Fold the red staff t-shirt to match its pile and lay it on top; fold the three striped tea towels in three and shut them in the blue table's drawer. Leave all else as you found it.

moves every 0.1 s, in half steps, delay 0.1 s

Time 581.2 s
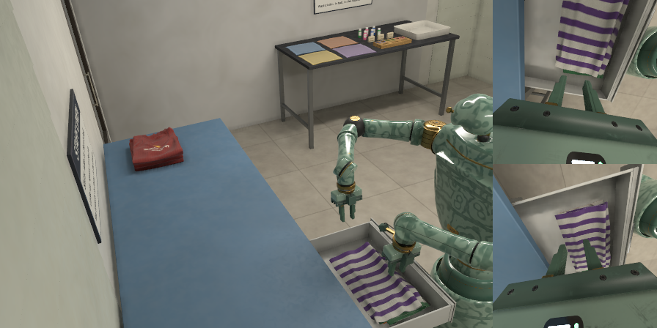C531 R580771589504599488595500533031e597708664 L603770516496599512595500531036e662714465

R604500473504500507489 L539488469494520500510
R602502474502502506500 L535488470495520497500
R599502477502502506500 L535488470495520497510
R594514476504500507500 L536488471493520498500
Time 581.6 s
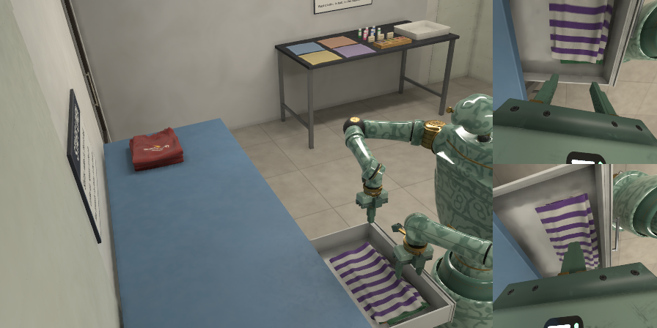C531 R601771584499600490595504532000e595707660 L611768509498600509599500517060e669711460

R588528476504500507500 L536488471493520498510
R585534476504500507500 L536488471494520500500
R584536477504500510500 L536488471494520500510
R585534476504500510500 L537486470494520500500
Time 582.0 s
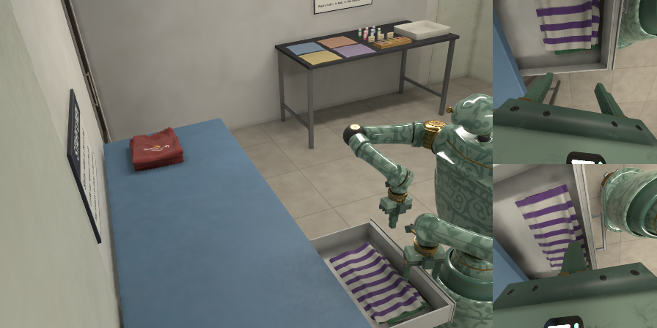C531 R620776579493600493594509532000e593710646 L618766503500600504600500502080e675708456

R581536480502500509500 L536488471493520498507
R555546489499500508500 L529490475494518500500
R528554499498500507500e507522459 L521492482497516500500
R510538502e505482472 L512494492500510500500
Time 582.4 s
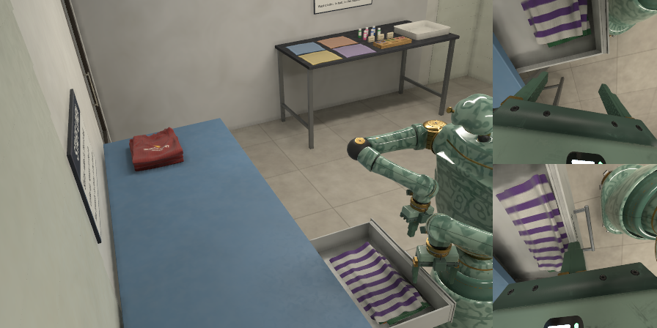C531 R636786575485599495594516532000e594716626 L626763496500600500599500486097e684705453

R501512502498500501500e505436472
Re512408463
Re520404459
Re530406455
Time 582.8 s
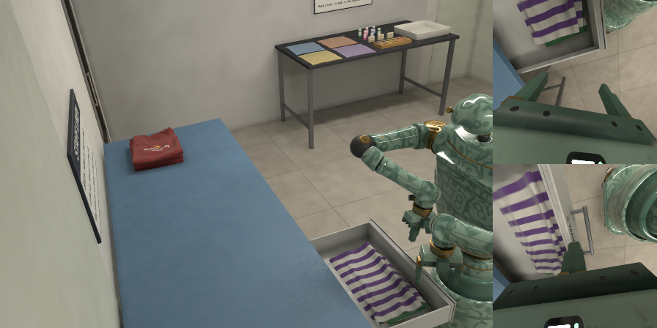C531 R637789575484599494593517532000e596705620 L627763496500600500599500483097e684705453

R500498500e539408453
Re546412449
R500502500e555428447 L503498497500502500508
R504524502498500501500e539472450 L508496491500506500500
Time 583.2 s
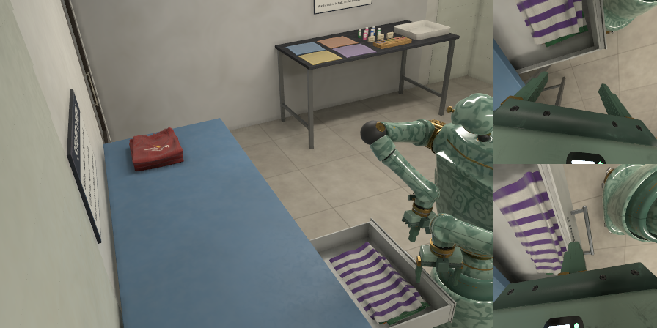C531 R637789575484599494593517531000e604686610 L627763496500600500599500483097e684705453

R511548504497500505500e520522447 L515494487500512500509
R508554503e498550467 L515494487500512500500
R503546500498498504500e485560489 L512490489500510500500
R500544500e479564500 L511494491500508500500e514498498
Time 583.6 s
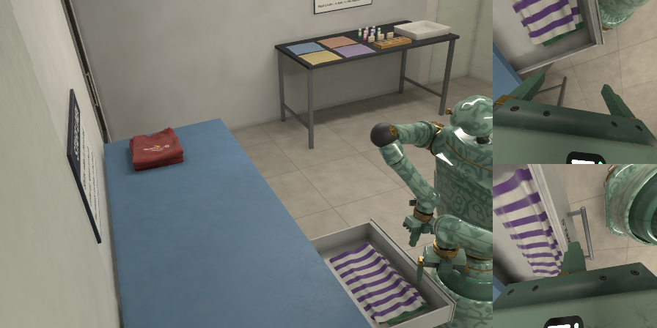C531 R638797575482598493593519531000e608687600 L629762493500600500597500476108e688705451

R498542501500500503500e481560503 L509496492500506500500
R499528498e487540503
hold
hold
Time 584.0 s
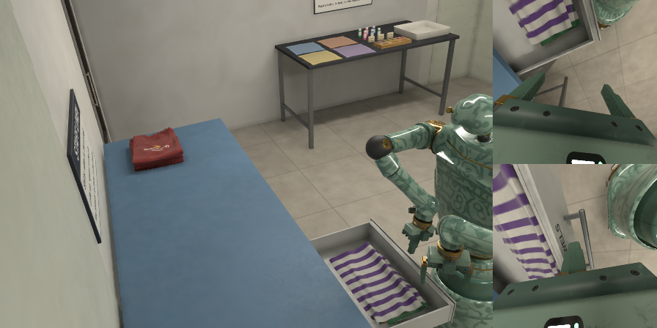C531 R638805575480598493593521531000e605698601 L630761491500600500596500472108e690705451

R501498502
hold
hold
hold
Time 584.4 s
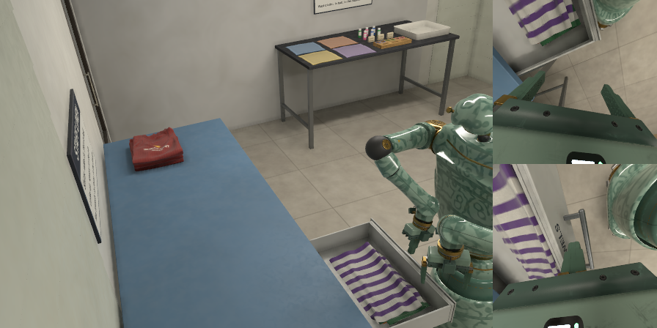C531 R638805575480598493593521531000e605699601 L631761492500600500596500472108e690705451

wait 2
R493500498
R483498496500498503500
R479498494498498504500
R478500493498500504500
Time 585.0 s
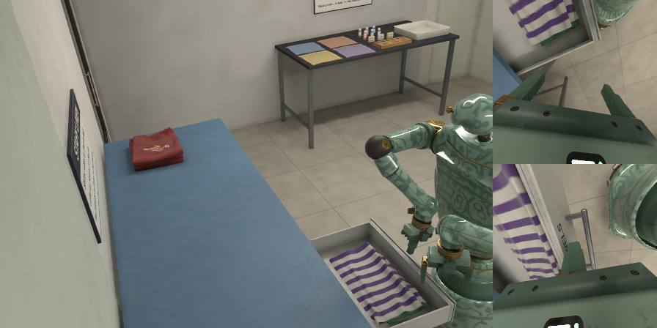C531 R636805575480598493592522532000e605698601 L631761492500600500596500472108e690705451

R476500491498500504500
R470498489498500507500
R461498486497500508500
R454498484496500511500
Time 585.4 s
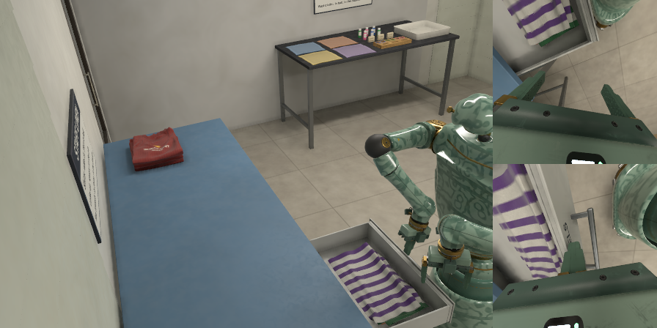C531 R632806573477597492592524532000e604697602 L631761492500600500596500472108e690705451

R447498482496500511500
R442498479495500512500e501490502
R435496477495500515500
R429496477495500515500
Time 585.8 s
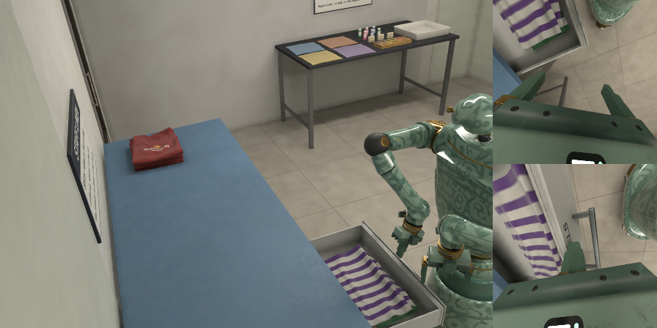C531 R623806570472595490590530531000e604696603 L631761492500600500596500472108e690705451

R425496475495500515500
R425496475495500518500e492504512
R425494475495500518500e491512514
R424494474495502518500e492510509 L500500500
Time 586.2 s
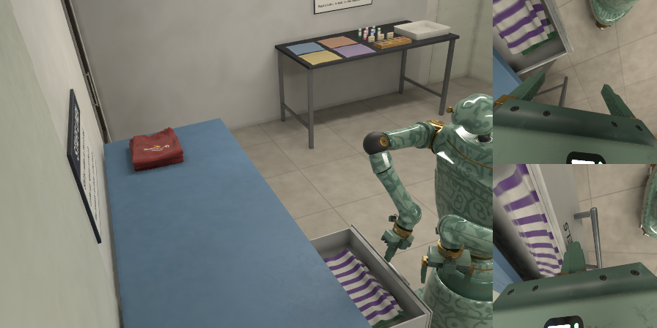C531 R610806566463592487587539530000e603697605 L631761492500600500596500472108e690705451

R421494474495502518500
R422492475495500518500
R425492475495500518500e491518514
R424492477495500518500e489520518
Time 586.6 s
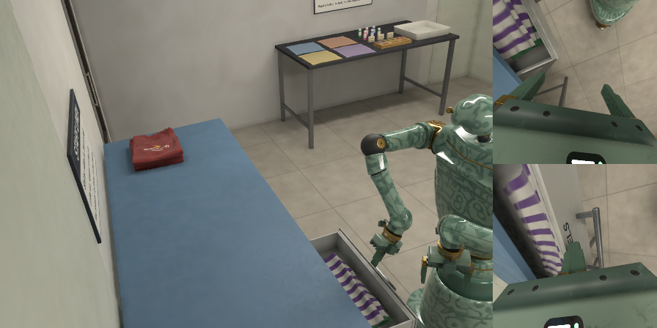C531 R596807561455588484583548529000e601699606 L631761492500600500596500472108e690705451

R424490477495500518500
R425490475495500518500
R429490477493502517500e495518507
R433490479495500515500e492526512
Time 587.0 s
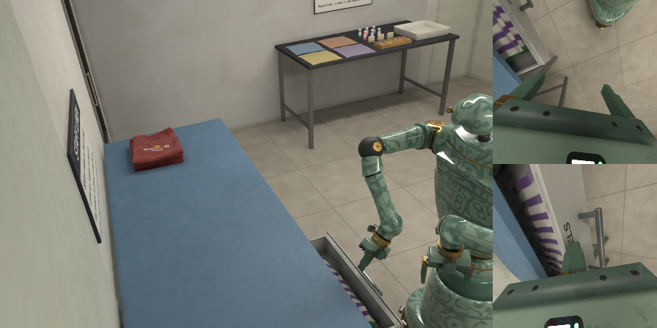C531 R582807556447582481578557527000e600704609 L631761491500600500596500472108e690705451

R438490480495500515500
R442490482495500515500
R449490484496500514500
R453490486498500513500
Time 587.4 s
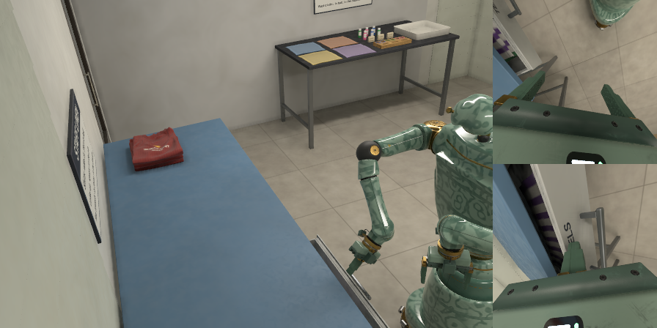C531 R571807552441578479573563525000e599709610 L631761492500600500596500472108e690705451

R457490487498502513500
R461490489496502511500
R468490491497500508500
R472490492497500508500
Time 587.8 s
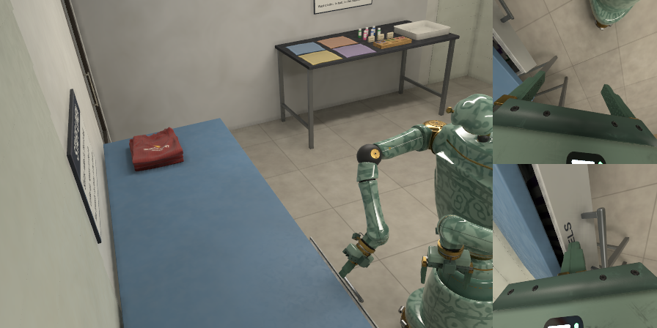C531 R564807550436574478570567524000e599712609 L631761492500600500596500472108e690705451

R475490493
R479490494498500507500
R483488496
hold
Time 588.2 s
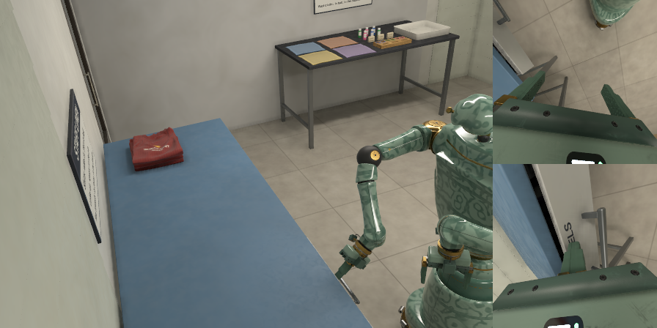C531 R560807549435572477569569523000e599713609 L631761492500600500596500472108e690705451

hold
R492490499
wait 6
R487492498
R483492496
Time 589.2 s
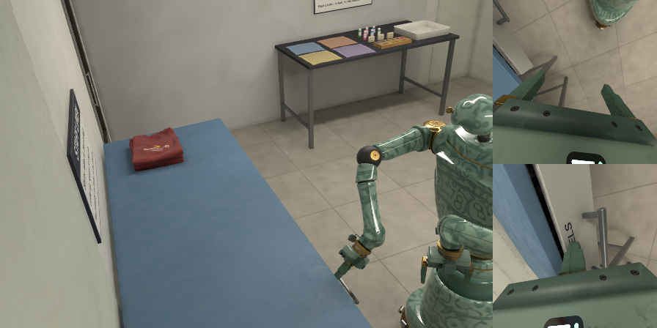C531 R560807548435572477568569523000e599713609 L631761492500600500596500472108e690705451

R480494496e498514507
R480496496e497518508
R480496496e498514504
R480496496
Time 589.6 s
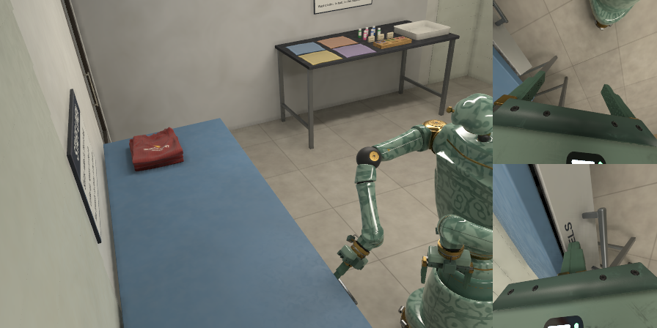C531 R558807548434572477568570523000e599716610 L631761492500600500596500472108e690705451

R479496494
R480496496
R483496496
R483496496
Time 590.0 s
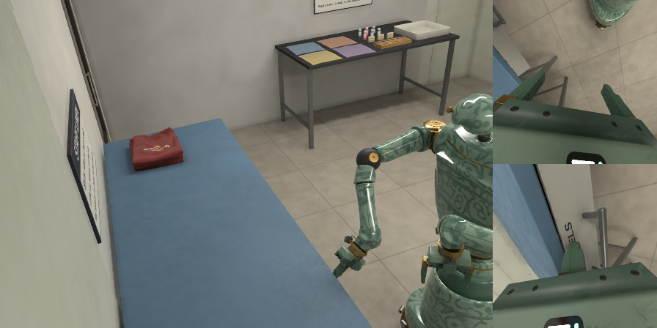C531 R555807547434572477568570523000e599717610 L631761492500600500596500472108e690705451

R483496496
R486496496
R487496498
R483496496
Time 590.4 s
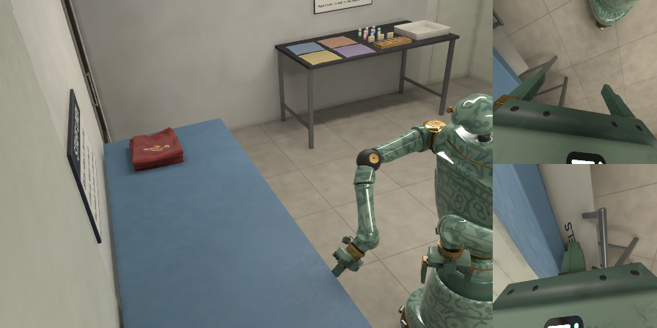C531 R553807546434572477568570523000e599717610 L631761492500600500596500472108e690705451

R480496496
R498500501500500500500
R498498501500500503500
hold
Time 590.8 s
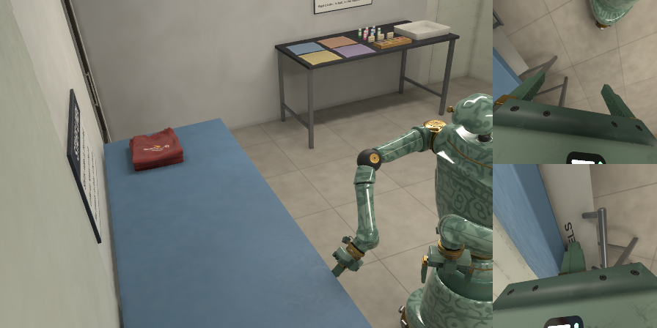C531 R554807546435572477568569523000e599717610 L631761492500600500596500472108e690705451

hold
hold
hold
hold
R497496500500500503500
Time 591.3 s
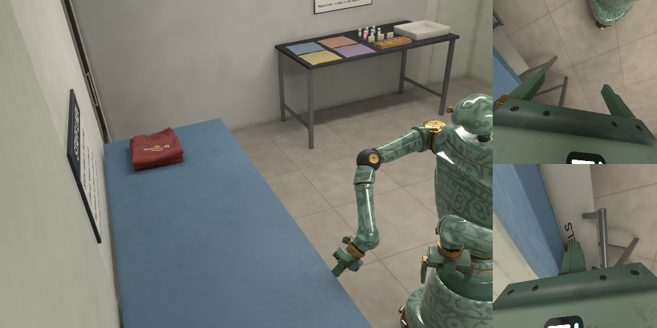C531 R553807546434572477568570523000e599717610 L631761492500600500596500472108e690705451

hold
hold
hold
R510490505500500500500
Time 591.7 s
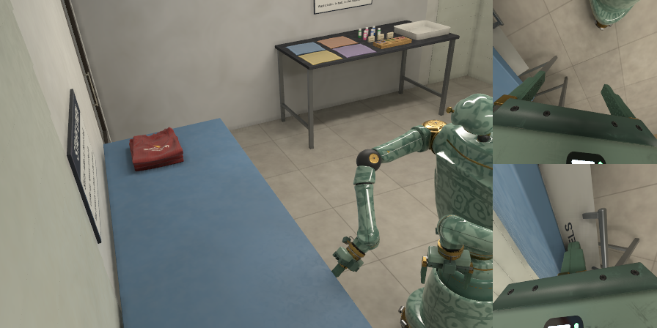C531 R553807546434571477567570523000e599717610 L631761492500600500596500472108e690705451

R522482510500502497500
R530482511
R532482512502500496512
R533476519509494495500
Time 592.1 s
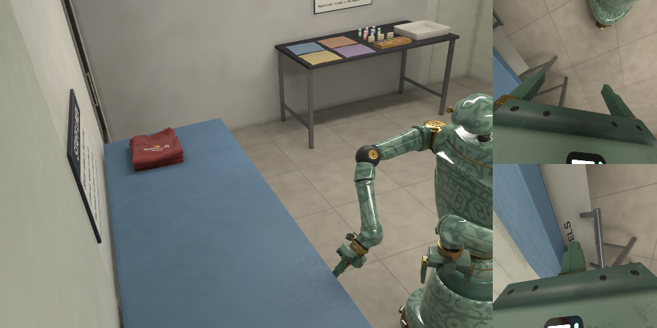C531 R558804548435572477568569523000e599714611 L631761492500600500596500472108e690705451

R535468528516486494515
R539464532517482493500
R540464534519482491511
R539466532520482493500e498452525
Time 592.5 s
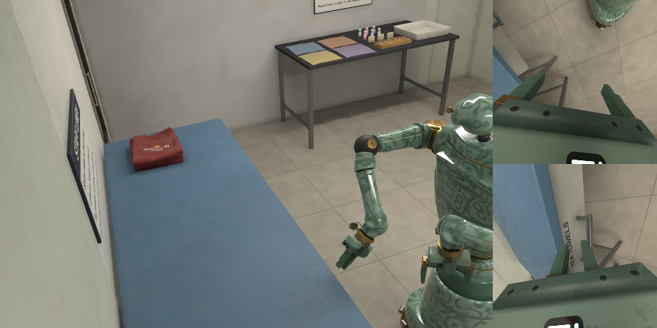C531 R566797554440577479568563537034e597704615 L631761492500600500596500472108e690705451

R539466532520482493515e500454527
R537464539519480491500e501450534
R537464545518476490515e498456547
R538466549518476490500e495470561
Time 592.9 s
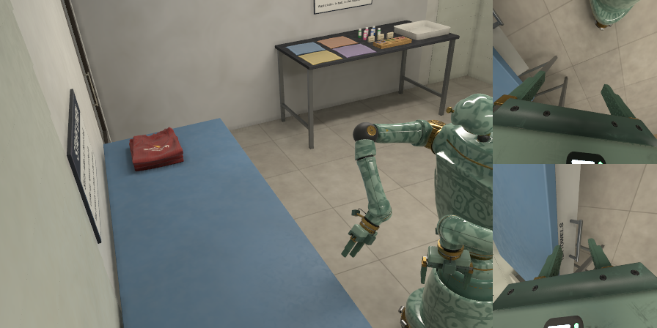C531 R574790561448583481565553555062e597694621 L631761491500600500596500472108e690705451

R538466549519476491515e498470558
R537464548519474491500e501474555
R537466548518474490515e502474557
R535464549518476490500e505478560
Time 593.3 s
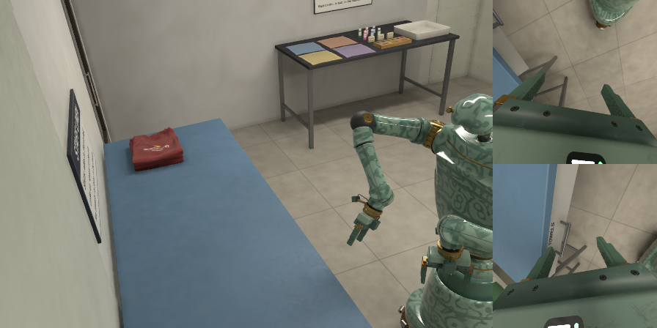C531 R581782571456588483556541572093e597687633 L631761491500600500596500472108e690705451

R536464551518476490515e508478557
R537464548518476490500e509478556
R534468545518476490500e511480549
R522478528513484494500e507490529
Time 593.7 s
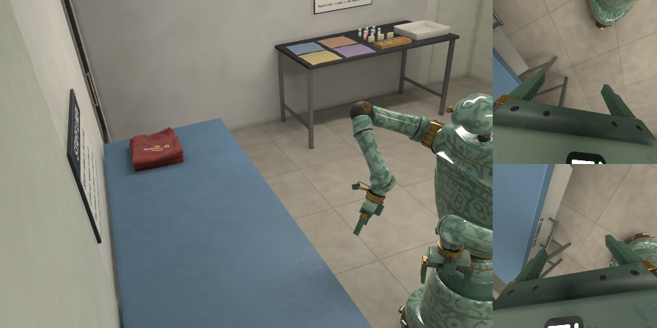C531 R590774582466593487542527587110e599681647 L631761492500600500596500472108e690705451

Re502496509
R501498502
hold
hold
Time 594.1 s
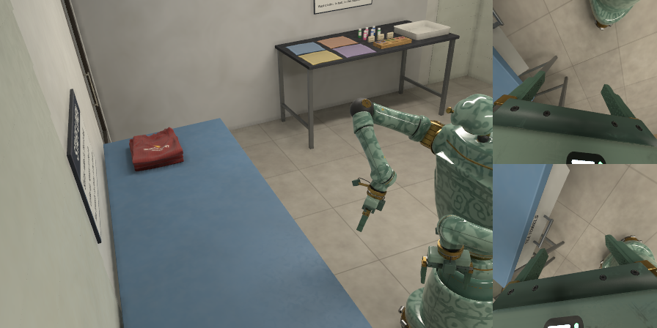C531 R591773584468594489540524588110e600681649 L631761491500600500596500472108e690705451

hold
hold
hold
hold
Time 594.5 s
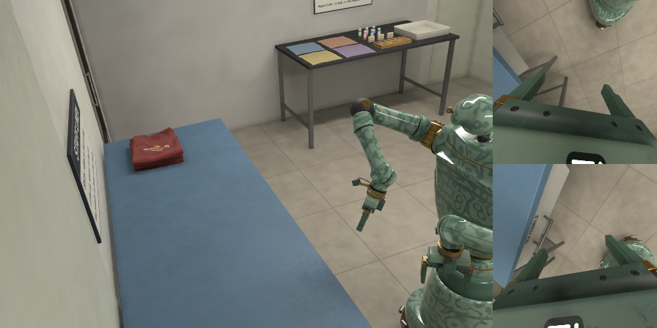C531 R591773584468594489540524588110e600681649 L631761492500600500596500472108e690705451

hold
hold
hold
hold
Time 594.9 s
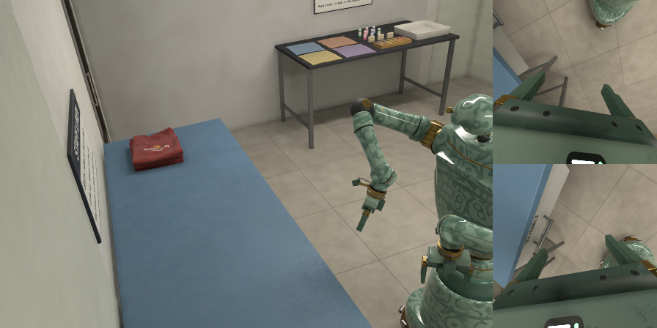C531 R591773584468594489540524588110e600681649 L631761492500600500596500472108e690705451

done
